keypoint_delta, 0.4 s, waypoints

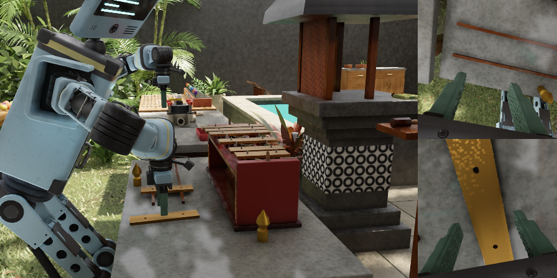R -146 466 1161, -1 100 1, 25 1 -97, 66. L -195 226 1729, 0 100 -1, 14 -1 -99, 54. Base. Camera 506, 0 22 98, 100 1 0

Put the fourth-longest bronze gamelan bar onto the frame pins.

R505527501501500500501500500 L500500500 B500500500
